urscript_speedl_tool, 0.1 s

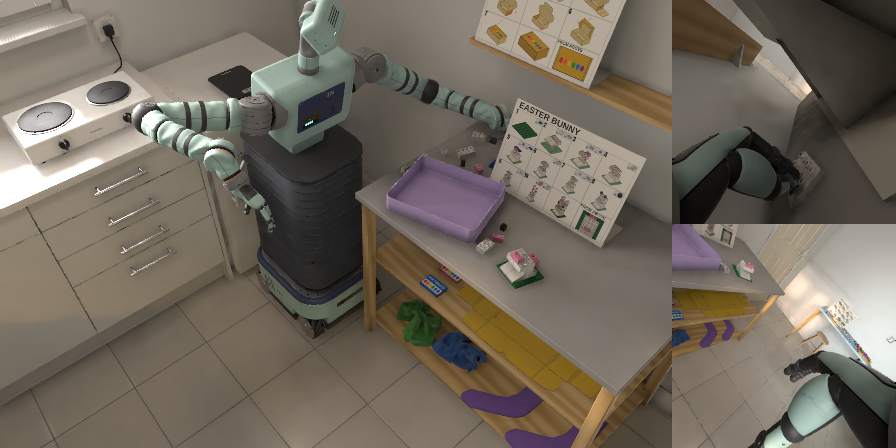R -259 1085 1143, 0 100 0, 76 0 -65, 81, tips 13 -10 103, 18 89 104, 3 90 105. L 634 1277 1595, 37 88 -28, -71 47 53, 0, tips 12 -36 104, 18 -42 105, 4 -41 105. Base. Camera 1298, -3 70 72, 100 5 0

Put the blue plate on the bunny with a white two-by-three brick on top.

speedl(in_tool([0.000, 0.000, 0.000, 0.00, 0.00, 0.00]), a=5) # right
rq_move(0) # right
set_thumb([0.000, 0.000, 0.000]) # right
set_index([0.000, 0.000, 0.000]) # right
set_middle([0.000, 0.000, 0.000]) # right
speedl(in_tool([-0.023, 0.117, -0.055, -0.09, -0.11, -0.11]), a=5) # left
rq_move(255) # left
set_thumb([0.000, 0.000, 0.000]) # left
set_index([0.000, 0.000, 0.000]) # left
set_middle([0.000, 0.000, 0.000]) # left
set_base([0.000, 0.000, 0.00])
